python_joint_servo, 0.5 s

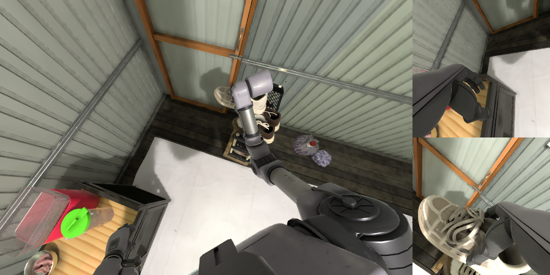R joints 23 10 111 -13 -103 32, 520 -381 360, 0 0 -100, 77 -64 0, 72, tips 15 0 126, 24 88 125, 5 85 125, -14 82 122, -35 82 109. L joints -58 35 137 0 -55 30, 180 359 174, -19 12 -97, -98 3 20, 42, tips 15 -18 124, 23 -75 125, 5 -75 125, -13 -75 122, -34 -75 109. Torso joints 503. Base. Head -26 69. Camera 210 -24 912, 33 -16 -93, -44 -90 0
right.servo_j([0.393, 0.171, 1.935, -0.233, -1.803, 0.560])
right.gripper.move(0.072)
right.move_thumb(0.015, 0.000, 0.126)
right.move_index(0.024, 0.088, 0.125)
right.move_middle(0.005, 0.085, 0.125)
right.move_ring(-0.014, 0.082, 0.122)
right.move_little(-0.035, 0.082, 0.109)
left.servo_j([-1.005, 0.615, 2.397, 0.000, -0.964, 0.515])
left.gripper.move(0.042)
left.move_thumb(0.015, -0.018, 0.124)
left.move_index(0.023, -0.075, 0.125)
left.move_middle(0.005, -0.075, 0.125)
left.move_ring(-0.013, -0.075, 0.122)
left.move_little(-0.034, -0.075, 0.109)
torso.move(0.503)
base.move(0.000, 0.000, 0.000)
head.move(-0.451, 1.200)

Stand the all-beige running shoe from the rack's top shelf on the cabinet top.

right.servo_j([0.396, 0.171, 1.935, -0.232, -1.805, 0.560])
right.gripper.move(0.057)
right.move_thumb(0.017, 0.041, 0.123)
right.move_index(0.022, 0.062, 0.123)
right.move_middle(0.005, 0.072, 0.123)
right.move_ring(-0.014, 0.074, 0.121)
right.move_little(-0.036, 0.082, 0.109)
left.servo_j([-1.005, 0.617, 2.397, 0.000, -0.963, 0.517])
left.move_thumb(0.015, -0.018, 0.125)
left.move_index(0.023, -0.076, 0.126)
left.move_little(-0.034, -0.076, 0.109)
base.move(-0.008, 0.017, 0.062)
